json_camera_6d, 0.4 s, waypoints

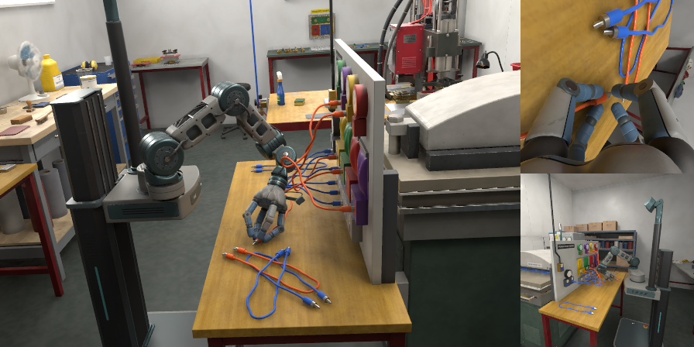R -4 187 1452, -33 89 -32, -89 -41 -19, 25, tips 0 -22 156, 23 0 157, 0 23 157, -22 0 156. Base. Camera 1522, -7 -93 -36
{"arm": {"position": [-0.004, 0.187, 1.452], "rotation": [0.305, -0.224, -0.926, -0.892, -0.408, -0.195], "gripper": 0.025, "thumb": [0.000, -0.022, 0.156], "index": [0.023, 0.000, 0.157], "middle": [0.000, 0.023, 0.157], "ring": [-0.022, 0.000, 0.156]}, "base": [0.000, 0.000, 0.000]}

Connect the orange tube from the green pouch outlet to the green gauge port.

{"arm": {"position": [-0.004, 0.191, 1.454], "rotation": [0.308, -0.222, -0.925, -0.890, -0.410, -0.198], "gripper": 0.023, "thumb": [0.000, -0.026, 0.157], "index": [0.015, 0.000, 0.157], "middle": [0.000, 0.015, 0.157], "ring": [-0.026, 0.000, 0.157]}, "base": [0.000, 0.000, 0.001]}
